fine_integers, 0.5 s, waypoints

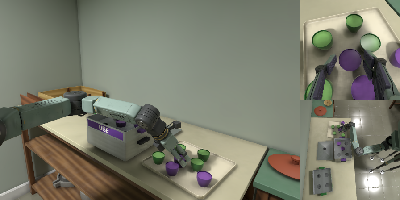R 831 -229 48, 61 -11 -79, -18 -98 0, 64. Base. Camera 265 -701 485, 63 73 -27, 76 -64 2
83081,-22899,4836,29024,-2700,10020,6396,0,0,0

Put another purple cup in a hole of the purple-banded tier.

83089,-22893,4865,29049,-2688,9891,4991,6,-21,-1
